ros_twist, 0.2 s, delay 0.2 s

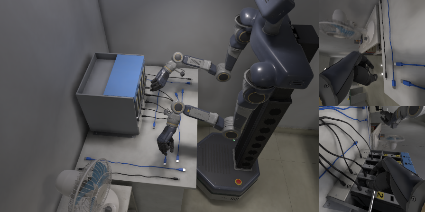R 569 -87 153, 76 6 -65, -4 100 4, 9, tips 15 30 124, 15 64 125, 7 44 74, -10 40 66, -21 39 60. L 431 334 129, -33 48 -81, -80 -60 -3, 9, tips 15 -29 124, 15 -64 125, 6 -43 74, -10 -40 66, -22 -39 59. Base. Camera 391 948 1234, 8 -63 -77, -99 -11 -2

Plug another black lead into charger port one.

right_twist: {linear: {x: 0.005, y: 0.016, z: -0.004}, angular: {x: 0.00, y: 0.01, z: 0.04}}
right_gripper: {position: 0.008}
right_thumb: {thumb_x: 0.000, thumb_y: 0.000, thumb_z: 0.000}
right_index: {index_x: 0.000, index_y: 0.000, index_z: 0.000}
right_middle: {middle_x: 0.000, middle_y: 0.000, middle_z: 0.000}
right_ring: {ring_x: 0.000, ring_y: 0.000, ring_z: 0.000}
right_little: {little_x: 0.000, little_y: 0.000, little_z: 0.000}
left_twist: {linear: {x: -0.036, y: 0.072, z: -0.012}, angular: {x: -0.05, y: 0.00, z: 0.71}}
left_gripper: {position: 0.010}
left_thumb: {thumb_x: 0.000, thumb_y: 0.000, thumb_z: 0.000}
left_index: {index_x: 0.000, index_y: 0.000, index_z: 0.000}
left_middle: {middle_x: 0.000, middle_y: 0.000, middle_z: 0.000}
left_ring: {ring_x: 0.000, ring_y: 0.000, ring_z: 0.000}
left_little: {little_x: 0.000, little_y: 0.000, little_z: 0.000}
cmd_vel: {linear: {x: 0.000, y: 0.000}, angular: {z: 0.00}}
